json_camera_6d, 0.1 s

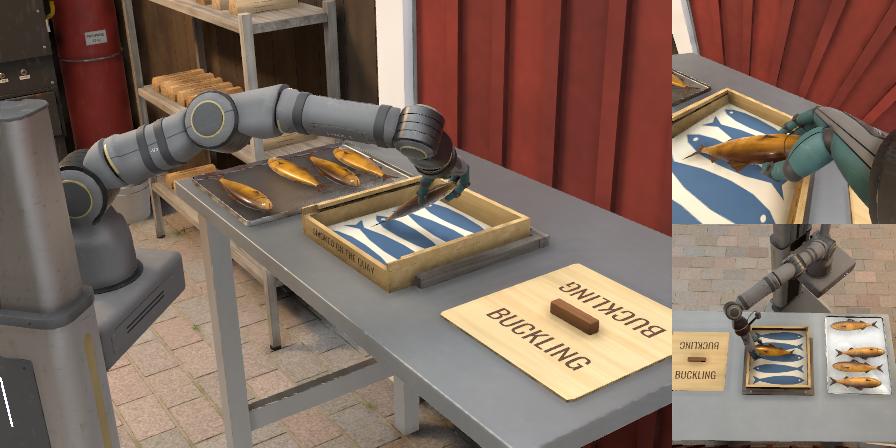R 166 -49 1449, -20 63 75, 86 -25 44, 38, tips 14 13 104, 18 67 106, 3 59 104. Base. Camera 1525, -5 -91 -41
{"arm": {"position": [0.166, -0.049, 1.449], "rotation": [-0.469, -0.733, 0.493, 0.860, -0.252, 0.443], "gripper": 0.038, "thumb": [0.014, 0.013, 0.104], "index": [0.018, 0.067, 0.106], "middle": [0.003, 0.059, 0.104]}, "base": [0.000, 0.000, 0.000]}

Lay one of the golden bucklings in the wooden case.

{"arm": {"position": [0.166, -0.030, 1.458], "rotation": [-0.492, -0.638, 0.593, 0.860, -0.252, 0.444], "gripper": 0.023, "thumb": [0.015, 0.027, 0.102], "index": [0.018, 0.054, 0.104], "middle": [0.003, 0.058, 0.104]}, "base": [0.000, 0.000, 0.000]}
